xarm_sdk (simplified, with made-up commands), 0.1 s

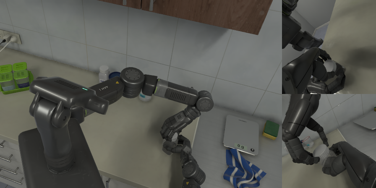R 482 170 60, -33 84 -42, 93 37 0, 50, tips 15 12 124, 21 77 125, 4 77 125, -12 77 122, -28 73 109. L 480 175 117, -1 -1 -100, 98 -18 -1, 41, tips 14 -18 124, 22 -73 126, 3 -76 125, -13 -68 121, -28 -70 109. Camera -18 -394 1030, 36 64 -68, 90 -44 7
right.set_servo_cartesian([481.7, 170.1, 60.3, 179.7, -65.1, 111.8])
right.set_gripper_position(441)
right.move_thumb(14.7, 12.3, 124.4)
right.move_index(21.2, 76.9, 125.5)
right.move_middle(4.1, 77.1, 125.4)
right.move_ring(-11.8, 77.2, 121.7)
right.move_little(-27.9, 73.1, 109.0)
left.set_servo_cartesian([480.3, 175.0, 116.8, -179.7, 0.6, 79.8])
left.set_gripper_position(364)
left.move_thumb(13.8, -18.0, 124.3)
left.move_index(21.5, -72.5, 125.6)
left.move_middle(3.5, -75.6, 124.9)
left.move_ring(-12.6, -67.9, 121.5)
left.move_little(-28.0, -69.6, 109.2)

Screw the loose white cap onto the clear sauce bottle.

right.set_servo_cartesian([482.2, 169.2, 59.9, 180.0, -65.0, 111.6])
right.set_gripper_position(307)
right.move_thumb(14.3, 43.0, 118.1)
right.move_index(20.1, 60.2, 122.4)
right.move_middle(4.1, 67.8, 123.2)
right.move_ring(-11.6, 73.9, 121.3)
right.move_little(-28.0, 71.5, 108.9)
left.set_servo_cartesian([480.7, 174.9, 116.5, -179.7, 0.6, 79.8])
left.set_gripper_position(226)
left.move_thumb(17.1, -56.8, 111.2)
left.move_index(20.2, -51.5, 119.5)
left.move_middle(4.2, -61.9, 120.8)
left.move_ring(-12.3, -64.0, 120.5)
left.move_little(-27.9, -69.9, 109.2)
